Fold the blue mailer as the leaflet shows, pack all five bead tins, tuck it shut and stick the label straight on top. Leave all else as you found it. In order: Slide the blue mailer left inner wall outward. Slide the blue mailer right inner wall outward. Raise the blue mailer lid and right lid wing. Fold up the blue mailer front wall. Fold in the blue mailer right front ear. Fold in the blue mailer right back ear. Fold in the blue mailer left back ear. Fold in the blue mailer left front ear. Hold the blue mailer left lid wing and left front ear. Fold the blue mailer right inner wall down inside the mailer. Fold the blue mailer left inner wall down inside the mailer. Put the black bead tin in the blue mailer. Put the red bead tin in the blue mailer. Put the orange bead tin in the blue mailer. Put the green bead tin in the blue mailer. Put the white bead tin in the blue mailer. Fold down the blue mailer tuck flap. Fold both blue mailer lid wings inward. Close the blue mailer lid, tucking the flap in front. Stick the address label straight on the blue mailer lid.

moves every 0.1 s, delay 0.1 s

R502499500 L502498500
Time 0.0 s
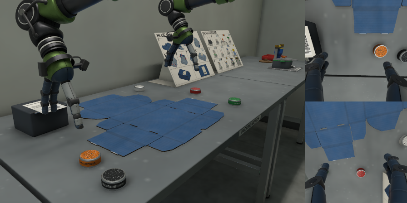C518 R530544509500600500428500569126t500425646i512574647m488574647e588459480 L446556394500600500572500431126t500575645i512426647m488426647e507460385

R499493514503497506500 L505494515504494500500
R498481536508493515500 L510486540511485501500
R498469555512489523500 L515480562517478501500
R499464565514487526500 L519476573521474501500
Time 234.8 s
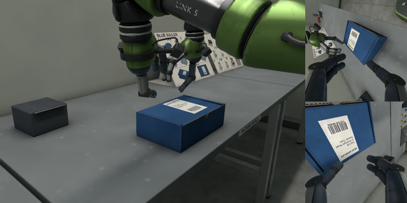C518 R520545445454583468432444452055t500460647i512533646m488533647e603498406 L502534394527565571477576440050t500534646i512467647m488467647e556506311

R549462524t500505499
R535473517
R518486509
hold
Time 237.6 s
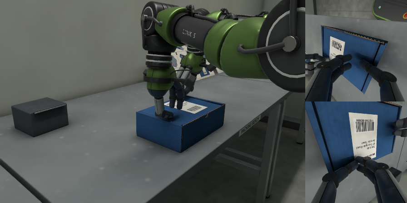C518 R523559447463587468444452432000t500496643i512506646m488506646e605499405 L514557408529583547455555430017t500516644i512482647m488482647e546507319

R507503490t500500501
R515503484 Lt500512503
R522504478
R524504475 Lt500513504
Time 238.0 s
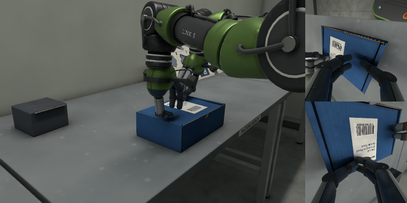C518 R525559445463587469444452432000t500496643i512506646m488505646e607500403 L514557408530583547455555430017t500517644i512482647m488482647e546507319

R524504475 Lt500513504
R524504475 Lt500514504
R524504477i500498499
R523504476t500501500i500497499m500497499
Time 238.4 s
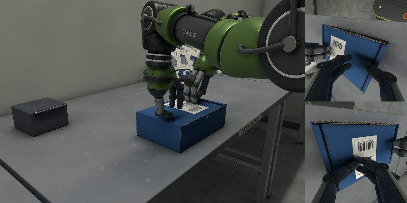C518 R533559438462587469444452432000t500497643i512506646m488506646e615503397 L514557408529583547455555430018t500518645i512482647m488482647e546507319

R513504475498500500500i500496499m500496499 Lt500514503
R500504474498500501500t500502499i500496498m500495498
R489504473497500502500t500503499i500495498
R482505471497499502500i500495498m500495498 Lt500512503
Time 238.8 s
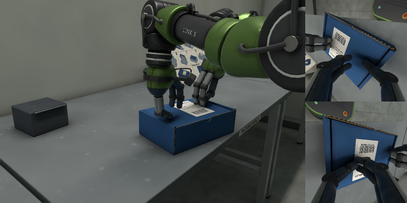C518 R537559432462587469444451433000t500496642i512505645m488504646e622505393 L514556408529584547454555430022t500521645i512482647m488482647e546507319

R478505471496499503500t500506498m500495498 Lt500510503
R475504473496499503500t500507498i500495498
R474504483t500507497m500494497
R472503496t500508497i500494497 Lt500509503
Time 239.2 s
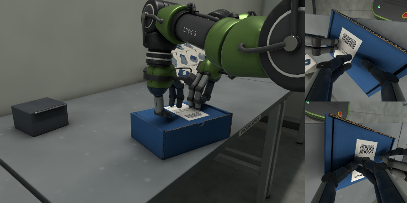C518 R531559424460585466446448435000t500496642i512504645m488503645e621505392 L513556408528584547454555430022t500521645i512482647m488482647e546507319

R472503507t500509497m500493497
R471502514t500509497i500493497 Lt500509503
R473502517t500509496m500492496 Lt500509504
R474501519500500501500t500509495i500492496
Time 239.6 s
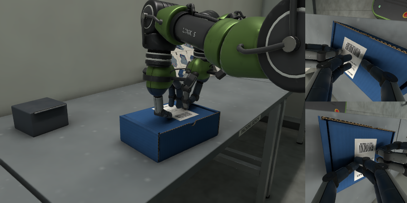C518 R523560426460584464446446435000t500498642i512504645m488504645e614503395 L513557408528583547454555430020t500519645i512482647m488482647e546507319

R475501521t500510495i500491496m500490495 L503505498500500498500
R476500521t500511494 Lt500512503
R477500521i500490496
R478500520t500512493m500489494 Lt500513502
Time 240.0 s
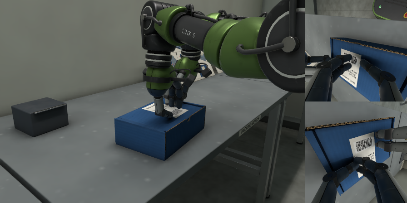C518 R514560432459584463447446435000t500498642i512503644m488504645e605500400 L513557408529583548455556431018t500517646i512482647m488482647e546507319

R485500515t500513493m500488494
R492500509t500513492i500489495 Lt500514502
Rt500514492m500487493
Rt500515491i500488495
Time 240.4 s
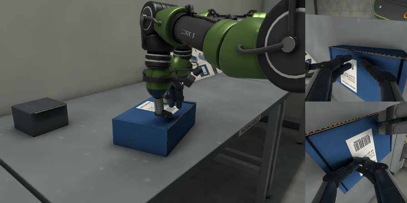C518 R510560437460584463447446435000t500498642i512503644m488503645e598496404 L513557409530583548455556431019t500518646i512482647m488482647e546507319

Ri500488494m500486492
R501497503t500515490 L501501497t500517502i500496500m500496500
R506483506501501501500t500505496i500497498m500496497 L498486493t500527500i500488500m500487500
R515468509500502502500t500484502i500516502m500515501 L494471488500499499500t500533499i500486500m500485500
R531462510497506505500t500471504i500523503m500522502 L492466486503497498500t500529498m500489500
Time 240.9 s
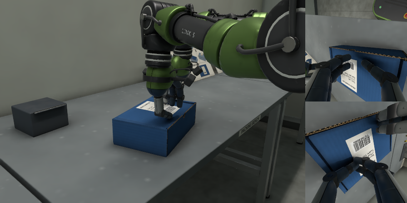C518 R510559437459584463447446435000t500498642i512503644m488503644e599497404 L513556408530583547455556431030t500525646i512478647m488478647e546507319

R545466508493509507500t500472503i500527502m500527502 L492471485506495497500t500516498
R556474506491511509500t500476500m500519501 L493477485508494496500t500498500
R560478506490512509500i500510500 L492481484508493496500t500485501
R560480506489512509500t500497500 L491482484508493496500t500483501
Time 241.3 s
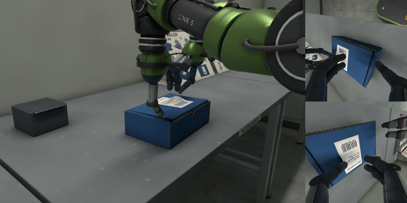C518 R522547440450579463445439443044t500468645i512529646m488528646e611502402 L510546403530579553460561432067t500552644i512467647m488467647e549507316

R559481507489512509500t500503500 L490483485508493496500
R558481507490512509500 L490483485508493496500t500494500
R559481506490512509500 L490483484508494496500
R559481506490512510500 L490483483508494496500
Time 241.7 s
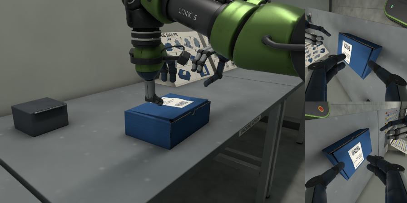C518 R542540443437568462445427460051t500465645i512533646m488533646e625506395 L507540399529572563469569435051t500535645i512467647m488467647e553506313

R556482505490511509500 L491484484508494496500
R539487503493508506500 L494488489506495497500
hold
R505498500
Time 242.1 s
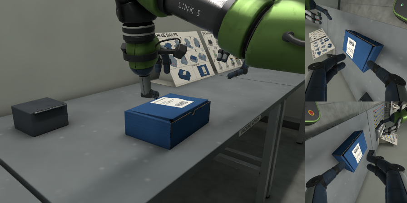C518 R560534445425557465449418475050t500465645i512533646m488533646e634507387 L504534394527565571476576440050t500534645i512467647m488467647e557506311

L499500500
hold
R497500499501499500500 L502501501499501501500
R481504497503496496500 L509508512494503503500
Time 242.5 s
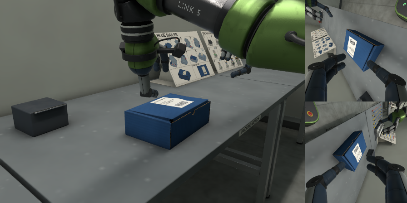C518 R561533445425556465449417477050t500465645i512533646m488533646e634507387 L503534394527564572477577440050t500534645i512467647m488467647e557506311

R461509496506492492500 L516517526489506506500
R445513494508489489500 L521523537485508507500
R439515494508488488500 L522526540484509508500
R439515494508488488500 L520526536486507506500
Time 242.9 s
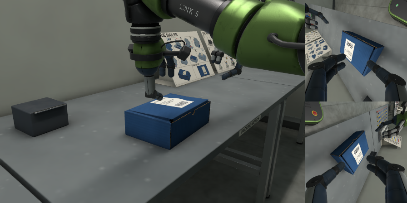C518 R551536444432563463445422468050t500465645i512533646m488533646e630506392 L507539400527573563470569434050t500534645i512467647m488467647e552506313

R439514493508488488500 L517526529489506505500
R440514492509488488500 L511525520
R442514492509488488500 L507523512
R451517492507490491500 L503519505
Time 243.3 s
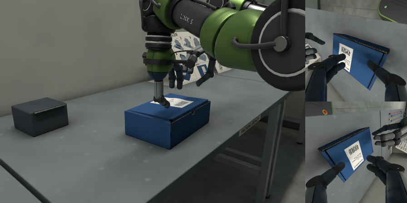C518 R530542442448575460441434453050t500465645i512533646m488533646e615503401 L513548411527583550461556427050t500534645i512467647m488467647e545507321

R462520492505493493500 L502515501500500500500
R477522493 L501513500
R488520495 L501512500
R496516497
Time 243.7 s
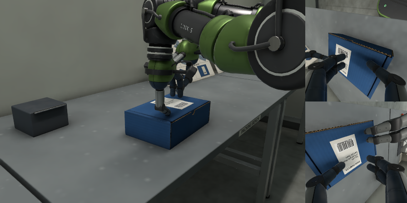C518 R516549440460583461440444443050t500465645i512533646m488533646e601497406 L514554413527583549460556427049t500533645i512467647m488467647e545507321

R499512499 Lt500502501
R500511500
R501510500 Lt500505502
R501507500
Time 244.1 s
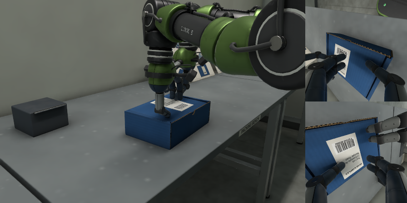C518 R515554439460583461440444443050t500465645i512533646m488533646e600497406 L513555412526583549460556427046t500531645i512467647m488467647e545507321

Rt500499501 Lt500506502
Rt500497501 Lt500507501
Rt500496502
Rt500494502 L501504500t500508501
hold
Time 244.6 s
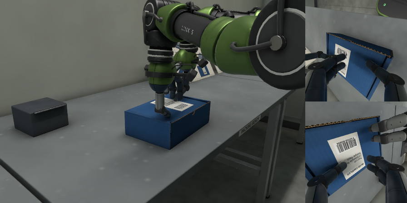C518 R515555439460583462440444443046t500470645i512533646m488533646e600497406 L513555413526583549460555427047t500532645i512467647m488467647e545507322

Rt500493502 L501504500t500508501
Rt500492502 Lt500509501
R500499499
R501492499t500491502 Lt500510502
R506479503 Lt500511502
R513467510t500493501
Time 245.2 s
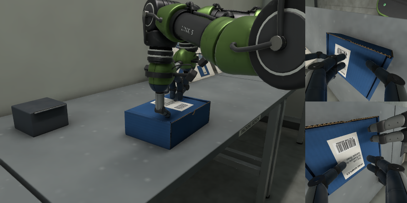C518 R515554439460583462440444443049t500466646i512533646m488533646e600497406 L513555413526583549460555427047t500531645i512467647m488467647e545507322

R524460519t500501499 Lt500512502
R533461526t500504498
R539463532500500500500t500505499 Lt500513502
R538466532
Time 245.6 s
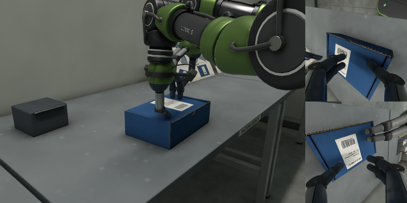C518 R521542445459583462440444443052t500463646i512533646m488533646e603498407 L513555413526583549460556427048t500532645i512467647m488467647e545507322

R527475523
R514487511 Lt500513501
Lt500513501
Lt500514501
